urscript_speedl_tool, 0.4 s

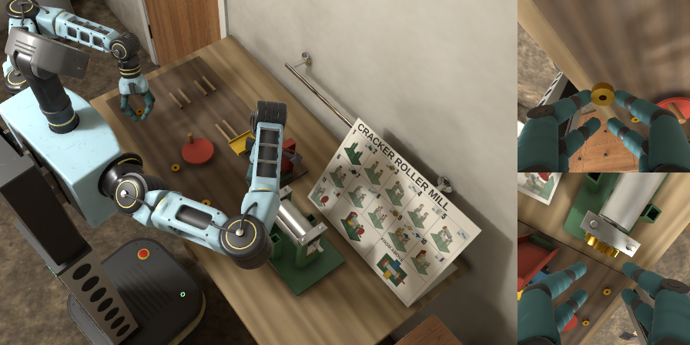R 4 1093 744, -9 99 -10, -37 -12 -92, 40, tips 19 -28 132, 19 29 131, -19 30 132, -19 -29 131. L -374 1187 1044, 5 94 -33, 99 0 14, 22, tips 19 18 131, 19 -20 131, -19 -11 129, -19 12 129. Base. Camera 2119, 0 82 57, 100 1 0

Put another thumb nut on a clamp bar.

speedl(in_tool([-0.237, -0.114, 0.104, -0.11, -0.15, -0.70]), a=5) # right
rq_move(173) # right
set_thumb([0.000, 0.001, 0.000]) # right
set_index([0.000, -0.006, 0.000]) # right
set_middle([0.000, -0.010, 0.000]) # right
set_ring([0.000, 0.007, 0.000]) # right
speedl(in_tool([0.001, 0.000, 0.000, 0.00, 0.00, 0.00]), a=5) # left
rq_move(239) # left
set_thumb([0.000, 0.000, 0.000]) # left
set_index([0.000, 0.000, 0.000]) # left
set_middle([0.000, 0.000, 0.000]) # left
set_ring([0.000, 0.000, 0.000]) # left
set_base([0.000, 0.000, 0.000])
